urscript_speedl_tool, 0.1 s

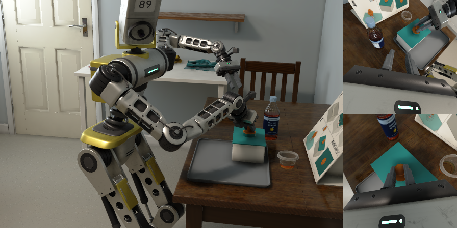R 328 615 1667, 45 71 54, 77 0 -64, 22. L 298 501 1903, 35 68 -64, -87 0 -49, 30. Base. Camera 736, 0 32 95, 100 -1 0

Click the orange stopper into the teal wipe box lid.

speedl(in_tool([0.000, 0.000, 0.000, 0.00, 0.00, 0.00]), a=5) # right
rq_move(254) # right
speedl(in_tool([0.000, 0.000, 0.000, 0.00, 0.00, 0.00]), a=5) # left
rq_move(185) # left
set_base([0.000, 0.000, 0.00])
